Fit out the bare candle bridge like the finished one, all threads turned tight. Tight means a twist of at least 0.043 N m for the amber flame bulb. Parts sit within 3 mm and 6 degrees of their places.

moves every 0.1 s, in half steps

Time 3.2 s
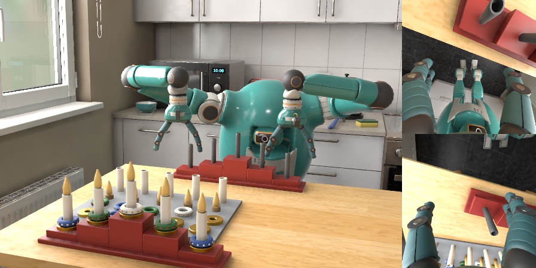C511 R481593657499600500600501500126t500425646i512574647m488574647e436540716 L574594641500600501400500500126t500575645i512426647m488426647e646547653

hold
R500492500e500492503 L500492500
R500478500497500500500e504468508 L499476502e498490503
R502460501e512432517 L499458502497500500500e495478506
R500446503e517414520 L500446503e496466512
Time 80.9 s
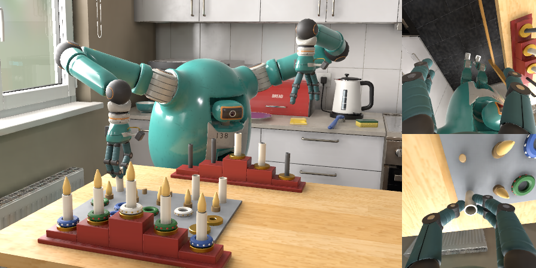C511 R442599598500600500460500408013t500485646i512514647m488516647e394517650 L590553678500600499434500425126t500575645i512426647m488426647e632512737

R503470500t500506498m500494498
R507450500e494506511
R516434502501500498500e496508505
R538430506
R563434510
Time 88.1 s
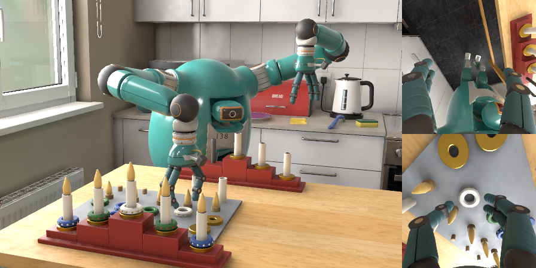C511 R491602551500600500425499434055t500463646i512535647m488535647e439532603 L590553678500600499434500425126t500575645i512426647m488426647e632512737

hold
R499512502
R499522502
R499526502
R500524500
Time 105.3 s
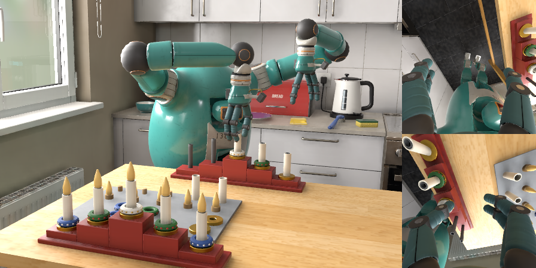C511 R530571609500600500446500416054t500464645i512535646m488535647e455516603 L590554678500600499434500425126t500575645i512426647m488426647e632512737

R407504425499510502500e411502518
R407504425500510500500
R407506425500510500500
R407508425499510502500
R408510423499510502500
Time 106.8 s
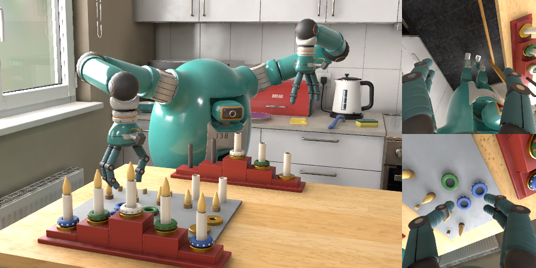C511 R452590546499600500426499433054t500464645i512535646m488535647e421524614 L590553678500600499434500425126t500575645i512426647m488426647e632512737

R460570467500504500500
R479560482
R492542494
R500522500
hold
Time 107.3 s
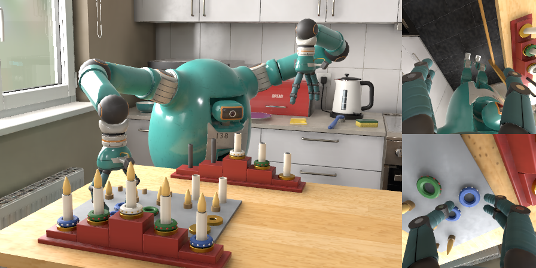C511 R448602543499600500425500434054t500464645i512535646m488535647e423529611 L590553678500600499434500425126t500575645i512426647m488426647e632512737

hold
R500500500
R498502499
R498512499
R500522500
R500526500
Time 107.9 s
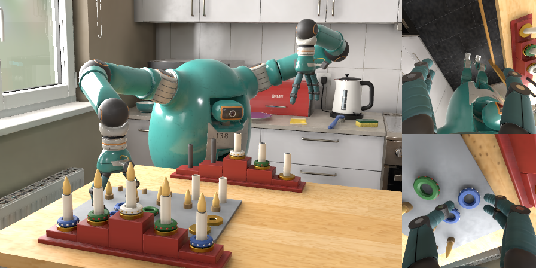C511 R448605543499600500425500434054t500464645i512535646m488535647e423530611 L590553678500600499434500425126t500575645i512426647m488426647e632512737

R500524500
R500520500
R500514500
hold
hold
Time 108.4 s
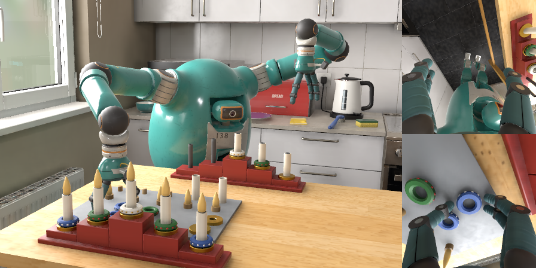C511 R448609543499600500425499434054t500464645i512535646m488535646e424531610 L590553678500600499434500425126t500575645i512426647m488426647e632512737

R500502500500500500500
hold
Rt500504500i500496500m500496500
Rt500511500i500489500m500489500
Rt500503500i500498500m500497500
Rt500505499i500496500m500495500
Rt500505499i500497500m500496500
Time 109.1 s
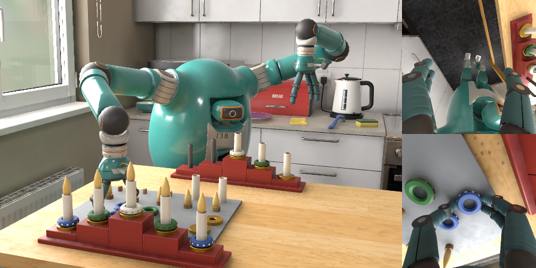C511 R448609543499600500425499434044t500469646i512530646m488530646e424531610 L590554678500600499434500425126t500575645i512426647m488426647e632512737

Ri500496500
R500500500m500495499
Ri500495499
R502498501t500504499m500495499
R502494501
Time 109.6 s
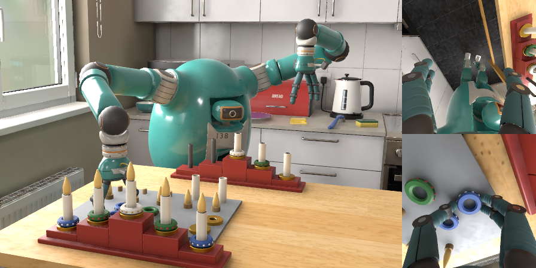C511 R448609543499600500425499434041t500471645i512529646m488529646e424531610 L590554678500600499434500425126t500575645i512426647m488426647e632512737

R500488500
R500484500
R502478501
R506468505
R514458508
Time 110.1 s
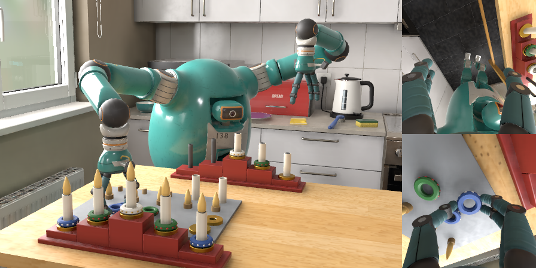C511 R449603543499600500425499434041t500470645i512528646m488529646e423529611 L590553678500600499434500425126t500575645i512426647m488426647e632512737

R534446521500496500500
R555442536500494500500
R577446548501494498500
R588454556501494498500
R596464559501492498500e510484497
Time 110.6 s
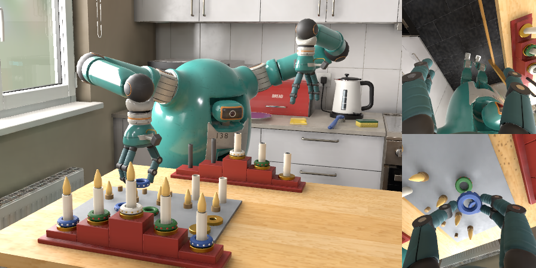C511 R466589554500600499428500431041t500470645i512528646m488529646e421524614 L590553678500600499434500425126t500575645i512426647m488426647e632512737

R599472562503492500500e522482491
R600476563502492501500
R600478563500490500500
R602486564501490498500
R602488564501492498500
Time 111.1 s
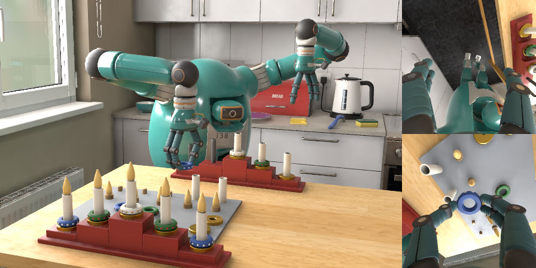C511 R493583571500600500434500425041t500470645i512528646m488528646e429521610 L590554678500600499434500425126t500575645i512426647m488426647e632512737

R602488564500492500500
R600490563500492500500
R600494563503492500500e571490479
R602494564503492500500
R602494564500490500500
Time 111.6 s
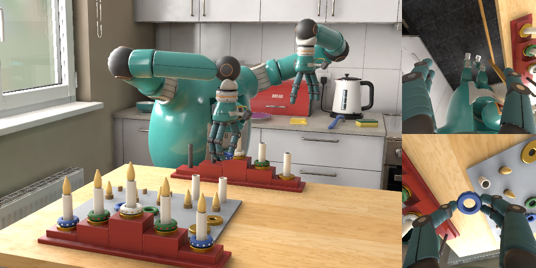C511 R522580589500600500440500420041t500470645i512528646m488528646e448520603 L590553678501600499434500425126t500575645i512426647m488426647e632512737

R602496564500490500500
R602498564501492498500
R602498564501492498500
R602498564500492500500e601494509
R600500563500492500500
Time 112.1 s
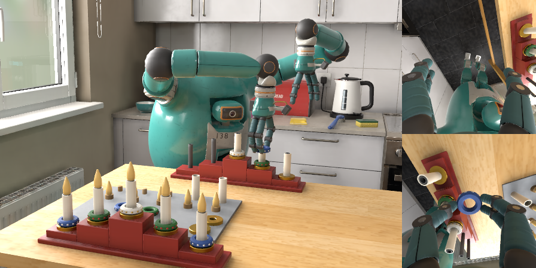C511 R550579607499600500447500415041t500470645i512528646m488528646e475520602 L590553678501600499434500425126t500575645i512426647m488426647e632512737

R592502557500492497500
R577506548501494498500
R552510531500496500500
R527516518
R510512507
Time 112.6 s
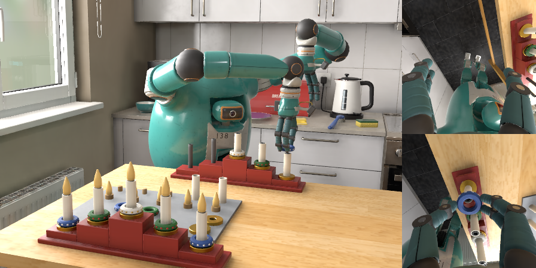C511 R568582618499600500451500413041t500470645i512528646m488528646e494521607 L590553678500600499434500425126t500575645i512426647m488426647e632512737

hold
R500500500500498497500
hold
R501500498500500500500
hold
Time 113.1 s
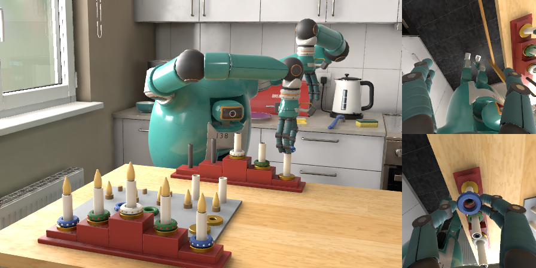C511 R568582618500600500452500412041t500470645i512528646m488528646e494522607 L590553678500600499434500425126t500575645i512426647m488426647e632512737

R500500500
hold
R500502497
R501506496
R501512498
R502516501
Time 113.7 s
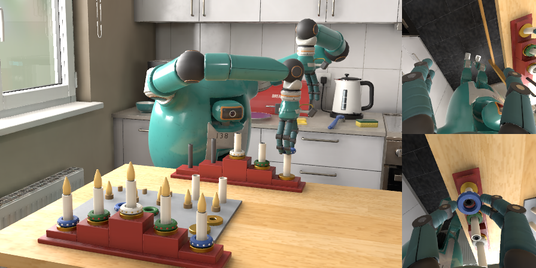C511 R568584618500600500452500412041t500470645i512528646m488528646e494522607 L590553678500600499434500425126t500575645i512426647m488426647e632512737

R500528500
R500542500
R500554500
R500558500
R500550500
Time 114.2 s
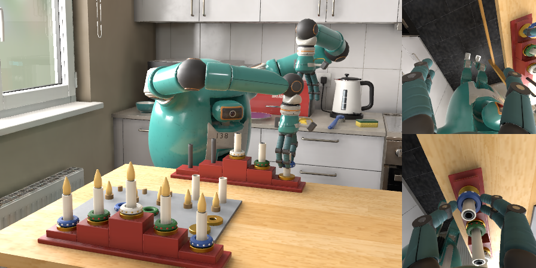C511 R568595618500600500452500412041t500470645i512528646m488528646e495528606 L590554678500600499434500425126t500575645i512426647m488426647e632512737

R500536500
R500522500
R500512500
hold
R500502500
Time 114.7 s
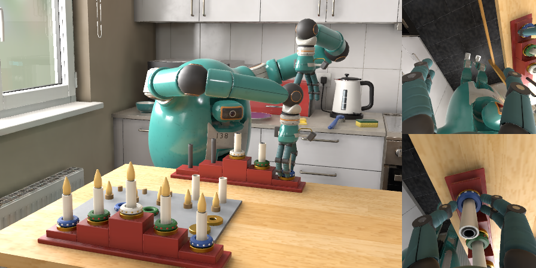C511 R568601618500600500452500412041t500470645i512528646m488528646e496531605 L590553678500600499434500425126t500575645i512426647m488426647e632512737

hold
hold
R500498500t500503500i500498500m500498500
R500494500t500501500i500500501m500500501
R498478499t500498500i500502500m500502500e498482503
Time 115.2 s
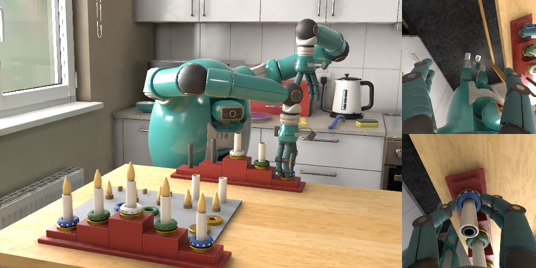C511 R568600618500600500452500412042t500470646i512529647m488529647e495531605 L590554678500600499434500425126t500575645i512426647m488426647e632512737

R498460499t500497500i500503500m500503500e495472504
R494436498t500496499i500504499m500504499
R486420495502500501500t500495500i500505500m500505500
R472422487
R457442478
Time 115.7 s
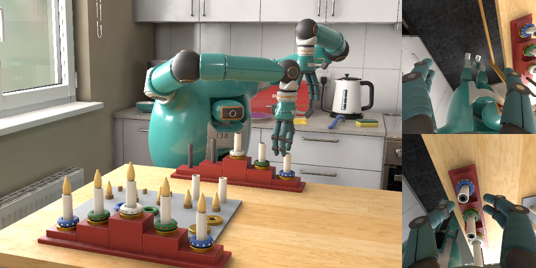C511 R564582616500600500452500412053t500464645i512534647m488534647e491522606 L590553678500600499434500425126t500575645i512426647m488426647e632512737

R435468466
R418486459i500501500
R406498452
R398502449e399496491
R396502449e396494499
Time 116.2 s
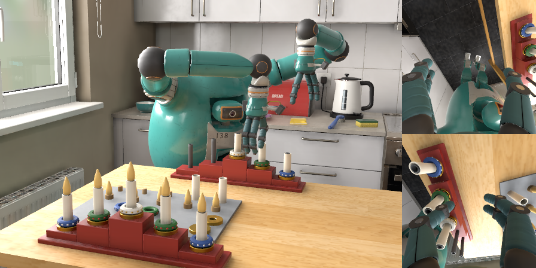C511 R539579603500600500452500412054t500464645i512535647m488535647e467520602 L590554678500600499434500425126t500575645i512426647m488426647e632512737

R396504449
R397504447
R397504447
R396508449
R396510449
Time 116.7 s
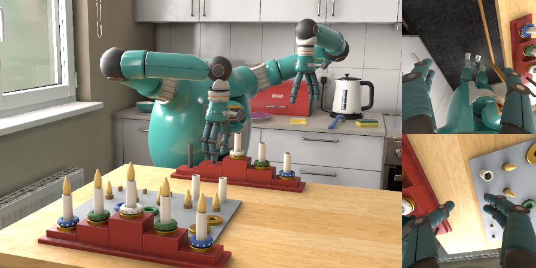C511 R510581589500600501452501412054t500464645i512535647m488535647e440521605 L590553678500600499434500425126t500575645i512426647m488426647e632512737

R397512447
R398514449e428496536
R398520449
R403524449
R414534455
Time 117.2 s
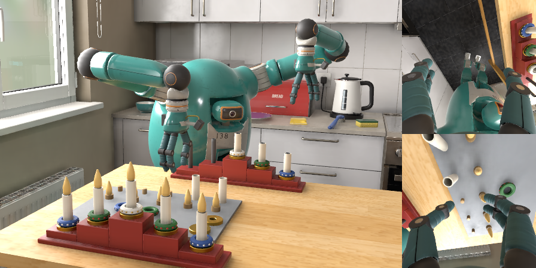C511 R483587575500600501452501412054t500464645i512535647m488535647e421521614 L590553678500600499434500425126t500575645i512426647m488426647e632512737

R429542464
R454542478
R480534490
R495518496498500499500
R500506500
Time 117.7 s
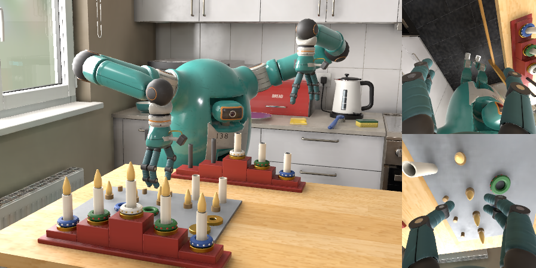C511 R474595570500600500452501412054t500464645i512535647m488535647e417523617 L590553678500600499434500425126t500575645i512426647m488426647e632512737

hold
hold
R504510498t500504500i500496500m500496500
R505520496t500505500i500495500m500495500
R504528498t500505500i500495500m500495500
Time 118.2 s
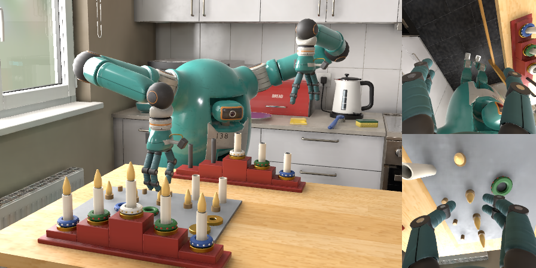C511 R475598570500600500452500412047t500467645i512532647m488532647e418524616 L590553678500600499434500425126t500575645i512426647m488426647e632512737

R503532500t500505500i500495500m500495500
R502532501t500505500i500495500m500495500
R500526500t500505500i500495500m500495500
R500516500t500505500i500495500m500495500
R500508500t500505500i500495500m500495500
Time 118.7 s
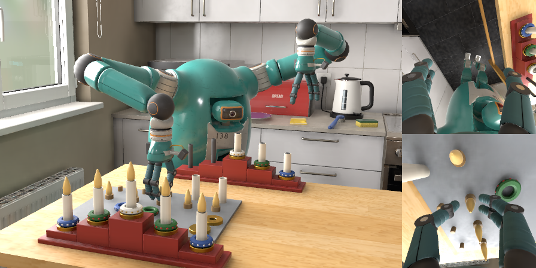C511 R475605570500600500452500412034t500474645i512525647m488525647e419526615 L590553678500600499434500425126t500575645i512426647m488426647e632512737

R500504500t500505500i500495500m500495500
Rt500505500i500495500m500495500
Rt500505500i500495500m500495500
Rt500505500i500495500m500495500
Rt500505500i500495500m500494500
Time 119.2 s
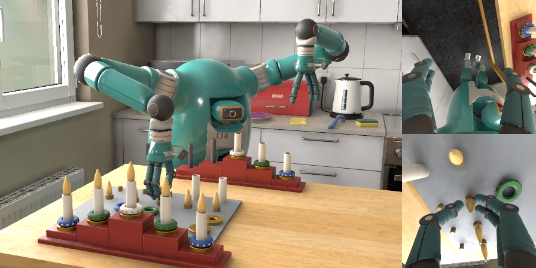C511 R475605570500600500452500412019t500482645i512518647m488518647e419526615 L590553678500600499434500425126t500575645i512426647m488426647e632512737

Rt500505500i500495500m500494500
Rt500505500i500495500m500494500
Rt500505500i500495500m500494500
Rt500500499i500495500m500499500
Rt500499500i500495500
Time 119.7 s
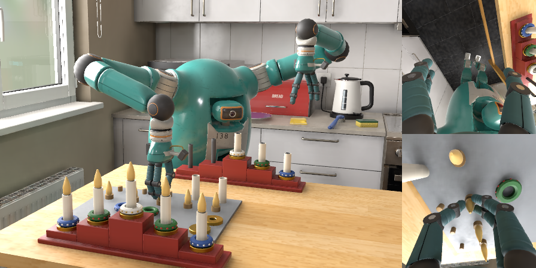C511 R475605570500600500452500412010t500485646i512512647m488513648e419526615 L590553678500600499434500425126t500575645i512426647m488426647e632512737

Rt500502500i500499500m500497499
Rt500507498i500499499m500494498
hold
Ri500498499
hold
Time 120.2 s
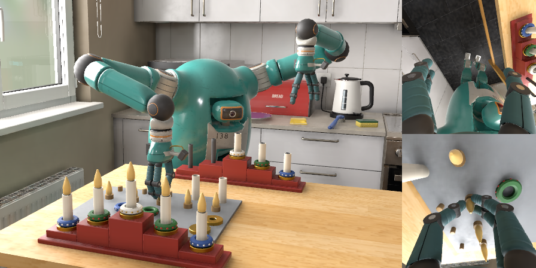C511 R475605570500600500452500412009t500487646i512512647m488513647e419526615 L590553678500600499434500425126t500575645i512426647m488426647e632512737

Ri500497498
hold
Ri500497499
hold
R500498500m500494498
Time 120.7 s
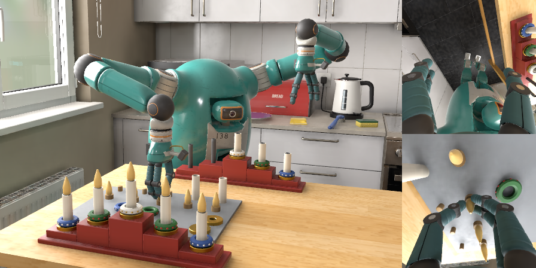C511 R475605570500600500452500412008t500487646i512511646m488513647e419526615 L590553678500600499434500425126t500575645i512426647m488426647e632512737

R500486500
R502472501i500497499
R512454507499494502500
R525440514499484502500t500506498
R548438523500472500500
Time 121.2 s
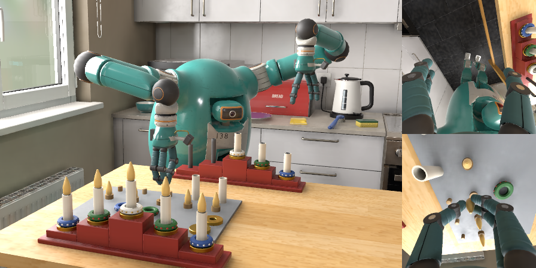C511 R479593572500600500460500409008t500487646i512511646m488513647e419524616 L590553678500600499434500425126t500575645i512426647m488426647e632512737

R566444535500460500500e530484483
R585454544502450501500i500496499
R597462551502442501500
R602472551501438498500m500493498
R604476551501438498500
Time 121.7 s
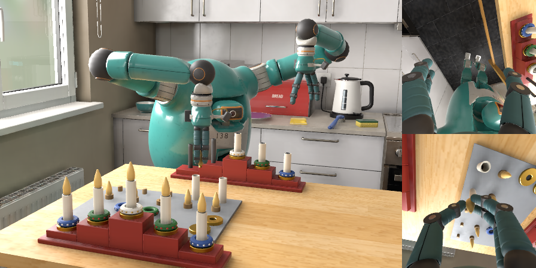C511 R504582585500600500511500401008t500487646i512511647m488513647e431521609 L590554678500600500434500425126t500575645i512426647m488426647e632512737

R603482553500438500500
R605486554500438500500e586496472
R605490554501438498500e591492479
R606492555501438498500
R606492555501438498500
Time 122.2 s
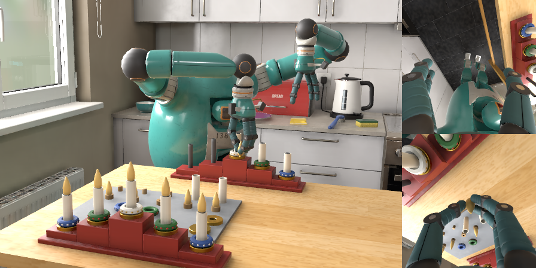C511 R533579601499600500565500424008t500487646i512511647m488512647e456521602 L590553678501600499434500425126t500575645i512426647m488426647e632512737

R605496554501438498500
R606498552501438498500
R603498553501438498500
R596500549500442497500e597502518
R583500543498450499500
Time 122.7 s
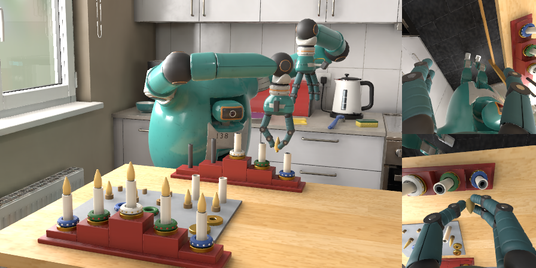C511 R561578615500600500596500472008t500487646i512511647m488512647e485523603 L590553678501600499434500425126t500575645i512426647m488426647e632512737

R557502530498466499500
R532506517501480498500
R514504505
hold
R500500500
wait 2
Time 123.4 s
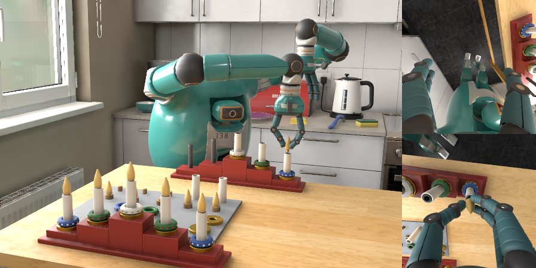C511 R568579618500600500599500484008t500487646i512511647m488512647e494524606 L590553678500600499434500425126t500575645i512426647m488426647e632512737

R500502500
R501506498
R502508501
R502510501
R500508500
